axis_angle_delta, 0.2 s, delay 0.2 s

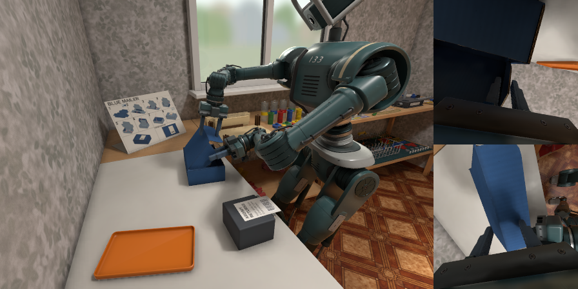R 460 -82 188, 21 3 -98, -97 -6 -21, 56. L 461 -12 117, 96 9 -26, -10 99 -2, 22. Base. Camera 536 751 495, -12 -91 -40, -99 14 -3

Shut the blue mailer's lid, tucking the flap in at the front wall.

right position: 0.1 -0.1 -0.1; rotation: -0.07 -0.93 -0.36 0.1
left position: -3.6 2.1 1.2; rotation: -0.23 0.87 -0.44 9.8
